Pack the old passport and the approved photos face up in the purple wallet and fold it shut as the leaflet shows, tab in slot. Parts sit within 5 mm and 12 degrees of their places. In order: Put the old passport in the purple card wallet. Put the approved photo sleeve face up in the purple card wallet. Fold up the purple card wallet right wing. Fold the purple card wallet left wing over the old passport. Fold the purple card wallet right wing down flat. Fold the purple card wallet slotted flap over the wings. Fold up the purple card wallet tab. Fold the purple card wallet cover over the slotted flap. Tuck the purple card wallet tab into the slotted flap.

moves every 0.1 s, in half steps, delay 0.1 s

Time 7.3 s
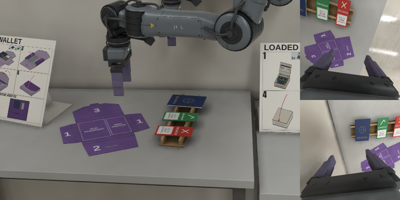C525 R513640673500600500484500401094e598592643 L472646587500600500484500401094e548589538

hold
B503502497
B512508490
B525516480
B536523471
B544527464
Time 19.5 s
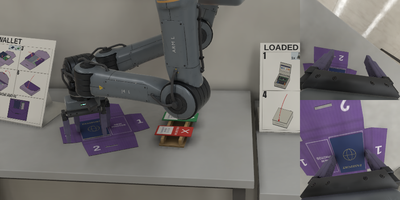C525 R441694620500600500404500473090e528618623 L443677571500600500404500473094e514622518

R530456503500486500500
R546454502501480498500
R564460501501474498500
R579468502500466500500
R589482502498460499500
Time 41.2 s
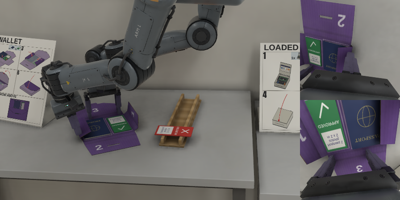C525 R448696645500600500404500473094e534620629 L431692607521597507407522470000e482614545

L513504502501500496500
L512504501499500502500e498502493
L510506500497500508500
L507508500497500510500
L508508499498500509500
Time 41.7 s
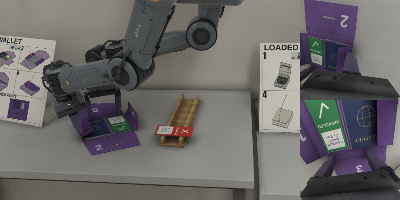C525 R448696645500600500404500473094e534620629 L432692608520598506407521470000e482614545

L507508500498500506500
hold
hold
hold
L502510497499500504500
L504510498498500506500
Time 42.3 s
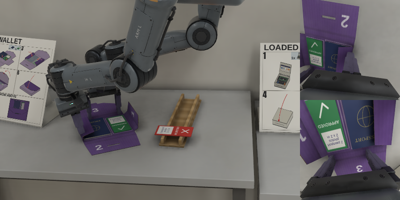C525 R448696645500600500404500473094e534620629 L433692608517598505406517469000e483615544

Re505502506 L504510498499500504500
Re508502516
Re508502519
Re506502519
Re503502520
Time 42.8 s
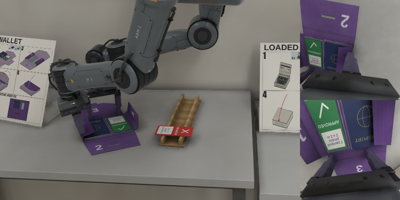C525 R448696645500600500404500473094e535620632 L433692608514599504406514469000e484615542

Re502500521
Re499498522
Re496498525
Re494498525
Re492496527
